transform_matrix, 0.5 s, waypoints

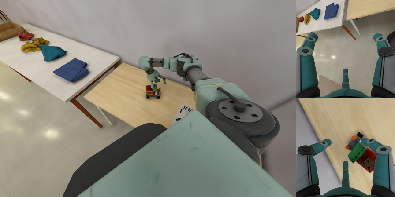R 501 -440 143, -28 -38 -88, 51 72 -47, 85, tips 0 -49 147, 44 26 147, -44 26 147. L 346 465 495, 66 -35 -66, -56 -82 -12, 142, tips 0 82 147, 71 -41 147, -71 -41 147. Base. Head -35 55. Camera 84 -40 757, 47 -33 -82, -57 -82 0
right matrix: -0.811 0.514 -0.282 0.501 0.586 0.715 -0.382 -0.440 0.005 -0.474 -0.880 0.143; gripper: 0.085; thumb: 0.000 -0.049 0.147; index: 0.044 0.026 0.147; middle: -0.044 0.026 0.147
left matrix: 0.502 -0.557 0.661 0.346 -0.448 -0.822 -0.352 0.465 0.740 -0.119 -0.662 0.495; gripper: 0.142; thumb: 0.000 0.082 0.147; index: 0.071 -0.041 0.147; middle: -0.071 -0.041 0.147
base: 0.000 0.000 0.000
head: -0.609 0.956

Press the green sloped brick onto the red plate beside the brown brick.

right matrix: -0.811 0.567 -0.145 0.513 0.585 0.784 -0.207 -0.423 -0.004 -0.253 -0.968 0.148; gripper: 0.045; thumb: 0.000 -0.027 0.146; index: 0.025 0.015 0.146; middle: -0.025 0.015 0.146
left matrix: 0.502 -0.557 0.662 0.346 -0.448 -0.822 -0.352 0.465 0.740 -0.120 -0.662 0.496
